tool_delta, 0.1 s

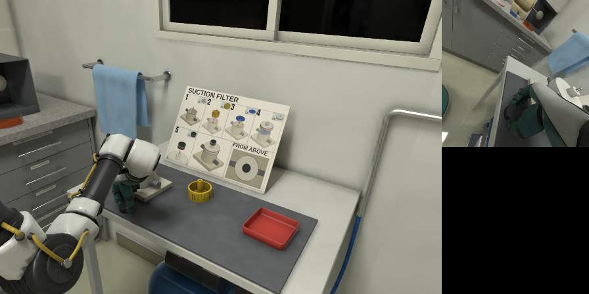R -253 545 748, 0 100 0, -64 0 77, 28, tips 16 25 124, 24 68 126, 6 67 125, -10 43 55, -22 42 51. Base. Camera 568, 2 42 91, 100 -4 0

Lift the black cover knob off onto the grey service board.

R499500500500500500485t501508498i499494499m500497499r500500500l501500500
